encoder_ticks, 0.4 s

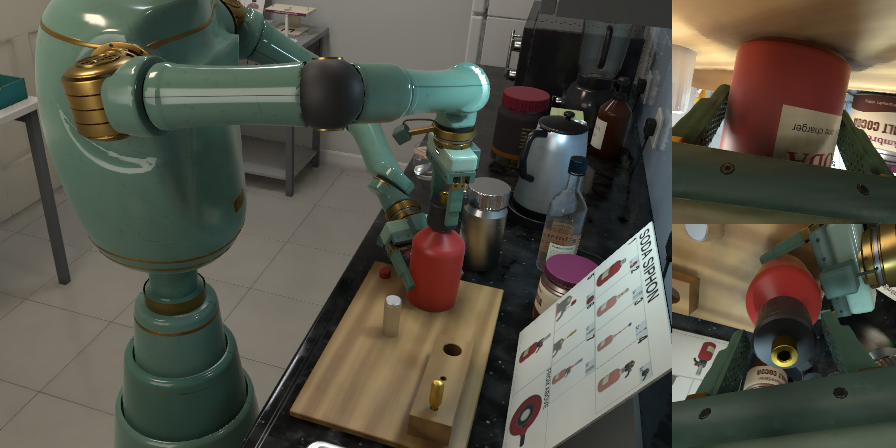R joints 102 10 -108 71 -103 92 -169, 523 -45 206, 0 1 -100, -33 94 0, 68. L joints 61 24 -94 84 -158 14 -144, 521 -42 59, 47 -74 -48, 84 54 0, 92. Torso joints 446. Base. Camera 465 -1059 740, -11 86 -50, 99 15 4
3210,2166,820,2860,871,3100,124,68,2737,2325,980,3000,245,2202,409,92,446,0,0,2048

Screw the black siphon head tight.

3211,2167,820,2861,872,3101,129,41,2735,2327,982,3003,243,2202,409,82,447,0,0,2048
